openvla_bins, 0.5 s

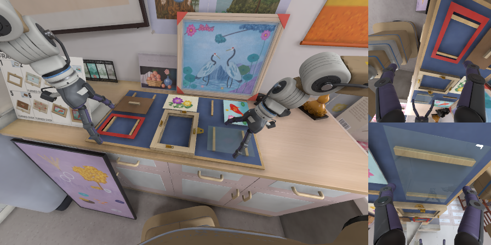R 189 61 499, -42 60 68, -5 73 -68, 126, tips 0 -80 143, 0 79 143. L -261 -4 411, 17 64 75, -17 -73 66, 126, tips 0 80 143, 0 -79 144. Base. Head -10 47. Camera 445, 0 -68 -73

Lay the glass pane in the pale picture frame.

128 133 134 128 128 128 255 128 134 130 128 125 130 128 128 128 128 128 128 255 128 128 128 128 128 128 128 128 128 128 128
